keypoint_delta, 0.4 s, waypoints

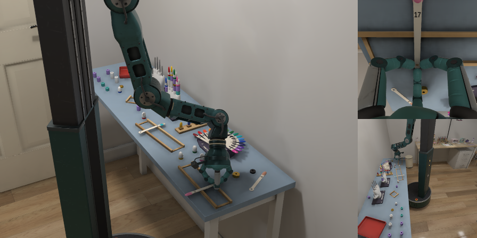R 126 1080 1375, 0 100 0, 2 0 100, 11, tips 0 -15 136, 13 7 137, -11 6 137. Base. Camera 1870, 0 50 86, 100 1 0

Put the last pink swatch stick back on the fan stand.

R500494500500501505500501496t500500499i498499500m500500499 B500500500
